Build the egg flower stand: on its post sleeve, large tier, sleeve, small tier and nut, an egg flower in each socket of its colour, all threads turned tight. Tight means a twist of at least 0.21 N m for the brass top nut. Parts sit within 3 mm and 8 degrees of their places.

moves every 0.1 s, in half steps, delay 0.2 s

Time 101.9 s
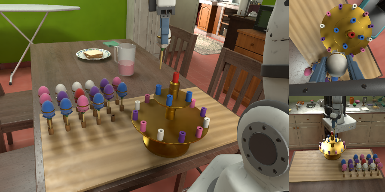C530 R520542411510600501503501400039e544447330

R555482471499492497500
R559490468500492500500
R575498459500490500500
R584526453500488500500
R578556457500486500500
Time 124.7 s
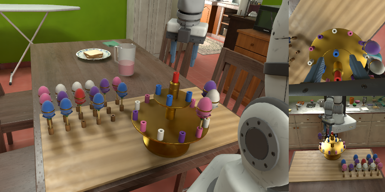C530 R532560414505599515593501464052e547447331

R388498530504498500500
R389498528
R389496528503500499500
R390496531503500499500
R390496531504500500500
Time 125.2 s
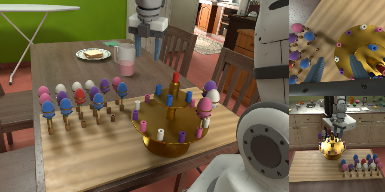C530 R503559421505598517594501465052e536451339

R389496528504500500500
R390498526504500500500
R392508527504500500500
R399530525504500500500
R411554522
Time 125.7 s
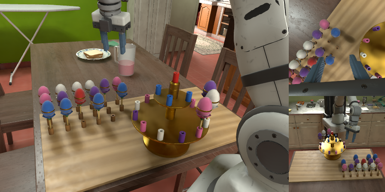C530 R475559428507598520593501464052e522459348

R437582515503500499500
R464600509
R486608503
R496606500504498502500
R500586500
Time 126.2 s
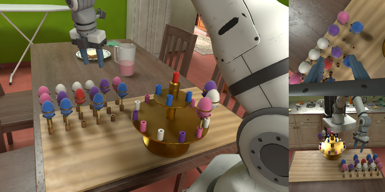C530 R458577432508597522593500464052e507472357

R500560500502500501500
R502528501
R503510499
hold
hold
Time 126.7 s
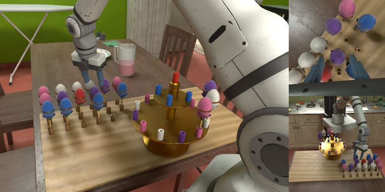C530 R458593433508597523594501465052e502480362

R497514501
R497530503
R497550503
R497558501
R498554499
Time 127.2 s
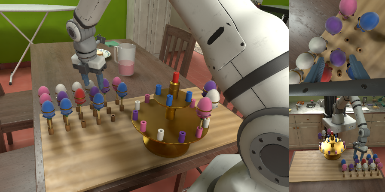C530 R457597433508597523594501465052e501482363

R498540499
R500520500500500500500
hold
hold
R500498500500500500483
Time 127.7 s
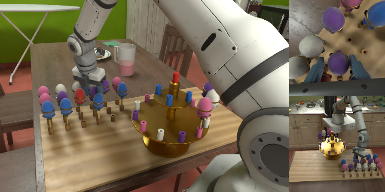C530 R457608433508597523594501465052e498489367

hold
hold
hold
hold
hold
R500500500500500500495
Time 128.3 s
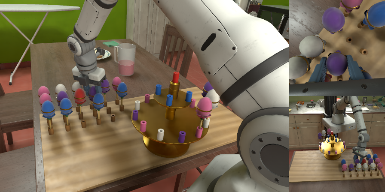C530 R457608433508597523594501465040e498489367

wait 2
R500488500
R502472501
R502444501
R502422501500502500500
R503400497500508500500
R511390489500516500500
R527390476500524500500
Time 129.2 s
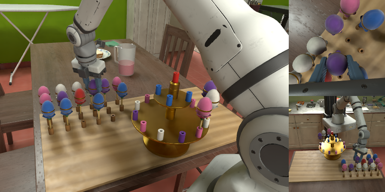C530 R457598433508597523593501464040e501483364

R544400466498530499500
R553432461498530499500
R553462459500528500500
R552486459501524498500
R555494456499524497500
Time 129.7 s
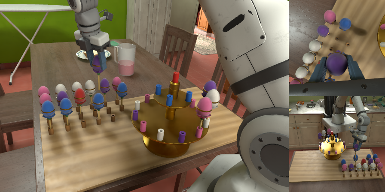C530 R465573427512597521584501446040e510468354

R570496445498530499500
R586496432500538500500
R594494424500540500500
R597494423500540500500
R594496424498542499500
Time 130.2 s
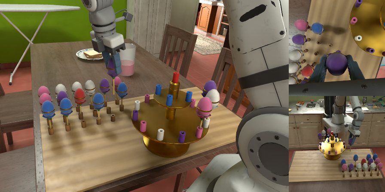C530 R481571414517597517568501426040e519459346

R594496424498542499500
R585496431498536499500
R574498442501532498500
R558498453501526498500
R550498458498522499500
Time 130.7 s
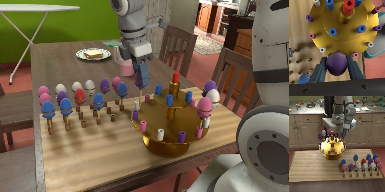C530 R505570395521597510538501408040e532450333

R562498450498524499500
R578498437500528500500
R587498430500524500500
R582500432500518500500
R561506452
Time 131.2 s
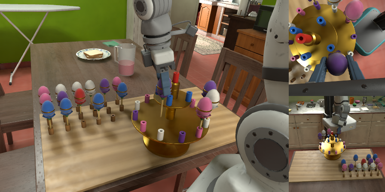C530 R521570382523597505516501401040e541445324

R538510470499504497500
R516506487
hold
hold
hold
